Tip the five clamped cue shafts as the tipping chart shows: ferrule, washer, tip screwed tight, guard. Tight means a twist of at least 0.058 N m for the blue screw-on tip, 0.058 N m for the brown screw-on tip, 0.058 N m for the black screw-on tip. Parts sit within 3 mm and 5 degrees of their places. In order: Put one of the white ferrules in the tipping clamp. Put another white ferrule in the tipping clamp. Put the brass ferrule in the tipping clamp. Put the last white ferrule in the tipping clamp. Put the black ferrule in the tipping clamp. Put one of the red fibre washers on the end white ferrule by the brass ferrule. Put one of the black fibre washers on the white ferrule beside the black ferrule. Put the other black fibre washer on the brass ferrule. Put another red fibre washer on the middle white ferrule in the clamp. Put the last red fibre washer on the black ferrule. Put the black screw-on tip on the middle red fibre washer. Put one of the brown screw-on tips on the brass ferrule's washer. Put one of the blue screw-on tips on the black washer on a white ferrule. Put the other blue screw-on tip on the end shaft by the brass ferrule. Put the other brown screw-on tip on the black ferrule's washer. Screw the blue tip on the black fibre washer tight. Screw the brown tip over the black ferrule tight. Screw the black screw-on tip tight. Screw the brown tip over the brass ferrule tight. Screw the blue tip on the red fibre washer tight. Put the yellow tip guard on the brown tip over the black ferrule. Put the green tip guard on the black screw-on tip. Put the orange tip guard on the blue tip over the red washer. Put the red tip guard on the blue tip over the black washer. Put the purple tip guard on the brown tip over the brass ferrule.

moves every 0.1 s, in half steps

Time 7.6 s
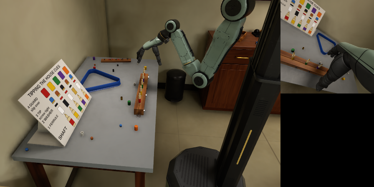C534 R516644549500600500404500529115t519487648i527625649m505626650r484626645e591649507

hold
Rm500498500
Ri497500500m500477498r500488501
Ri495500500m501448482r500451492
Ri493500499m502436455r502430465
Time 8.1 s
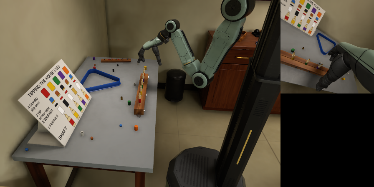C534 R516644549500600500404500529098t519487648i523624649m506584639r483591643e591649507

Rm502454450r503441438
Rm502481465r503473445
Rr501495471
Rm500499492r500500491
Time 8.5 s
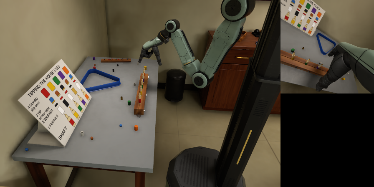C534 R516644549500600500404500529080t520487647i520621650m508553595r486548581e591649507

Ri500501500
R493504493500498503500t500503501i500497500m500500496r500500499
R484508478501496506500t500507501i500494500
R473514463501494506500t500510501i500491500
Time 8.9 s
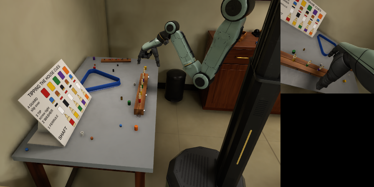C534 R513645545498600500404498527073t520492649i520615650m508553590r487548580e592650505

R461518452502492504500t500511500i500490500
R452522443502490501500t500510500i500490500
R447526437500488500500t500510500i500490498
R443528432499488502500t500510500i500490492
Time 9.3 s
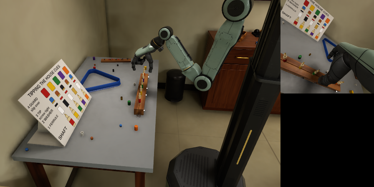C534 R504650534497600501402497520055t520504649i520604650m508553590r487548580e592650501

R442528430499488502500t500510495i501490486
R442528430499488502500t501511488i502491483
R442528430499486502500t501510484i502491489
R442530430499486502500t501507487i501491495
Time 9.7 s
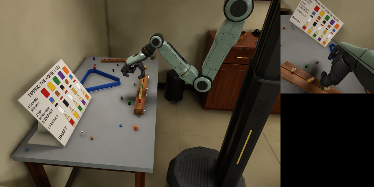C534 R489657517497600501400497509031t521520635i522588631m508553590r487548580e589650498

R442530430499488502500t501507491i501490499
R442530430499488502500t501508496i501495500
R443530432499488502500t501510498i501495500
R442530430500488503500
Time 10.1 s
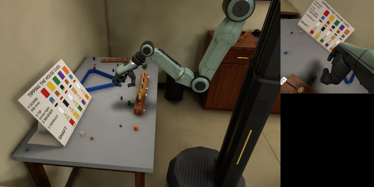C534 R477664501498600500400498500017t522530629i523580631m508553590r487548580e584649496

R442530430500486503500t500503500i500497500
R442530430499486502500t500501500
R441528432498488503500t500502500
R441528432498488503500t500499499
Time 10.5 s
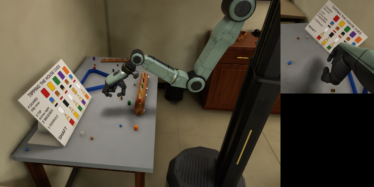C534 R464671486497600500401497490013t522533629i523578631m508553590r487548580e576647493

R442528430499488502500t500501499i500497499m500500499r500500499
R442528430499488502500t500502500i500500499m500499500r500500501
R442528430499486502500t500502500i500501500m500500501r500500501
R441526432499486502500m500500501
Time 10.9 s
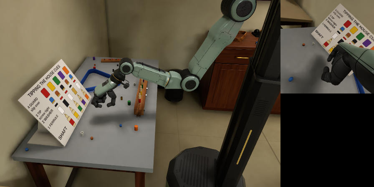C534 R451677470498600500402498480012t522534629i523578630m508552590r487548580e566643489

R439524431499488502500
R439524431498488503500
R439522431499488504500
R442522433500488503500
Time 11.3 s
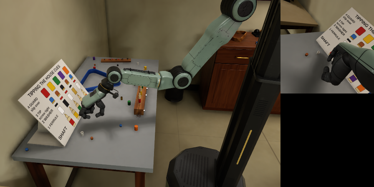C534 R438683454497600500404497471012t522534628i523579631m508552590r486548580e553635483

R444524434499488502500
R451524442498490503500
R460522453498492503500
R472518470
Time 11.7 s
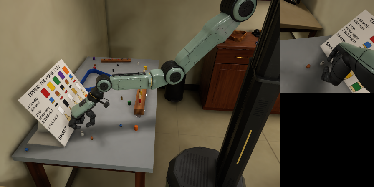C534 R428688443498600499407497464012t522534628i523579631m508552590r486548580e541625477

R483514483
R491512491499500502500
R495506496
R497504500
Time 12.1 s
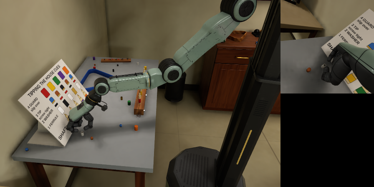C534 R427691440497600499407497463012t522534628i523579631m508552590r486548580e538622476

hold
hold
R500502500t500499500
R500520497t500498500i500502500
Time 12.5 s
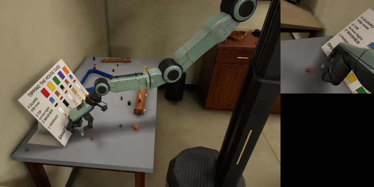C534 R426691440497600498407496464012t522534628i523579631m508552590r486548580e538622476

R500536497
R500532497
R498520499
R500514500502500501500
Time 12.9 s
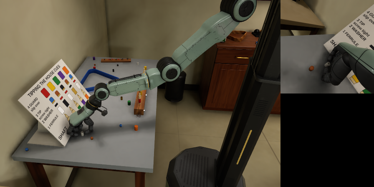C534 R426698440497600498407496464014t522533628i523580630m508552590r486548580e536620475

R502512501
hold
R502510501t500499501i499500500
hold
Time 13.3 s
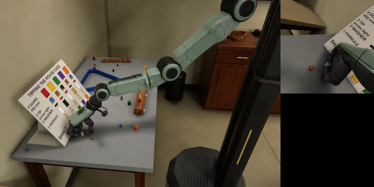C534 R426698440496600499407496464014t522533628i523580630m508552590r486548580e535619475

hold
R503502502
R504494501t500499502
R504492501i500501501
Rt500499500
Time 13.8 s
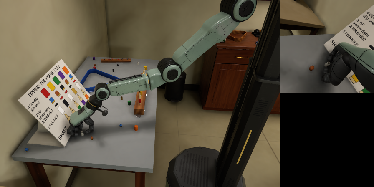C534 R427697440497600499407496464015t522532629i523580630m508552590r486548580e537621475

Rt500500499i500500501
Ri500500499
Rt500502500i500497500
Rt500505500i501494500
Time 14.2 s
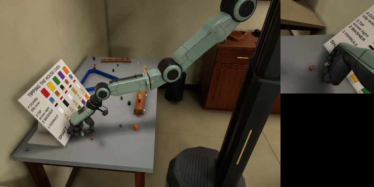C534 R427697440496600499407496464015t522532629i523581631m508552590r486548580e537621475

hold
Ri501494500
Ri500494500
Rt500501500i500494500
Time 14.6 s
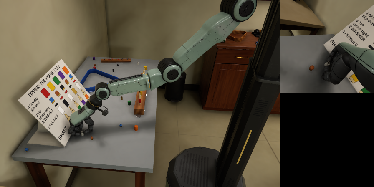C534 R427697440496600499407496464006t522537629i524573631m508552590r486548580e537621475

Rt500502500i501494500
Rt500503500i501494500
Rt500504500i501494500
Rt500500499i500499498r500500499
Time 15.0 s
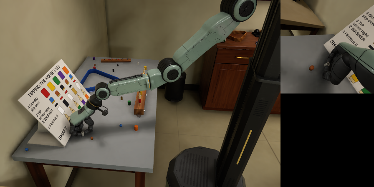C534 R427697440496600499407496464002t522538629i525567632m508552590r486548580e537621475

Rt500503498i500497497m500500498r500500497
Rt501504498i501496497m500499496r500500496
Rt501504498r500500496
Rt501505498i501495498m500500496r500500496
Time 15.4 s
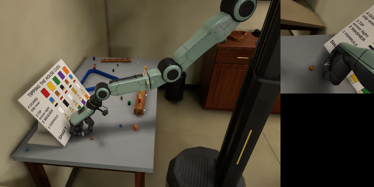C534 R427697440496600499407496464001t522539628i525566630m508552587r487548576e537621475

Rm500500496r500500497
Rm500500496r500500497
Rm500500496r500501497
R500496500
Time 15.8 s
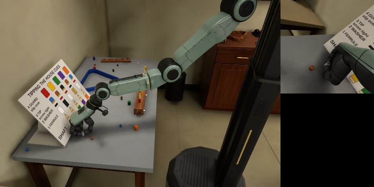C534 R427697440496600499407496464001t522539628i525566631m508552582r487549572e537621475

R506482499m500500496r500501497
R514466501
R530460500m500501497r500501497
R544460497
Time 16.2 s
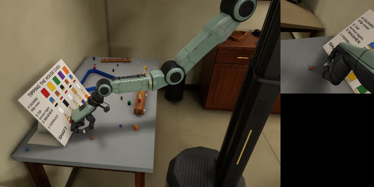C534 R430690440496600499407496464001t522539628i525566631m508552578r486550569e542626476

R557462497
R564464497m500501499r500502499
R570466496500498497500
R577464496
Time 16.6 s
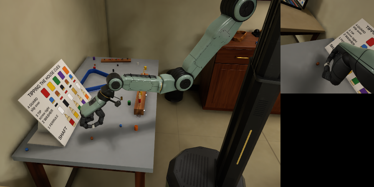C534 R444682439496600499407496463001t522539628i525566631m508554576r486552567e555636478

R584458497
R590452496
R590450496
R588450495
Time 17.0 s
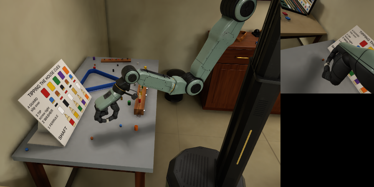C534 R463672439495600498407495463001t522539628i525566631m508554576r486552567e569644479

R586450494
R585450495
R585450495
R575454495
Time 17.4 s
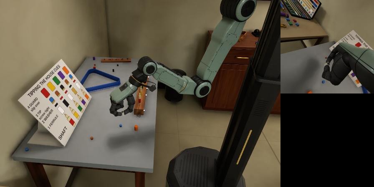C534 R482660438496600498407495463001t522539628i525566631m508554576r486552567e580648481

R561462497
R544474497
R528484498501498498500
R514492498
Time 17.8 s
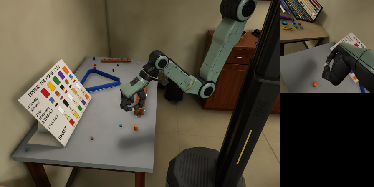C534 R492654438496600499407495463001t522539628i525566631m508554576r486552567e585649481

hold
R500500500500500497500
hold
hold
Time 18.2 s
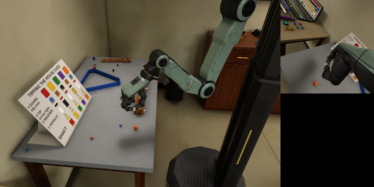C534 R493654437497600499407497463001t522539628i525566631m508554576r486552567e584649481

B500500497
B500500492
B500500486
B500500480
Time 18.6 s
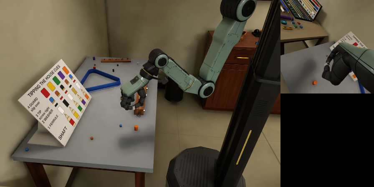C534 R492654439497600499407497464001t522539628i525566631m508554576r486552567e584649482

B500500474
R499498502 B500500469
B500500464
B500500459
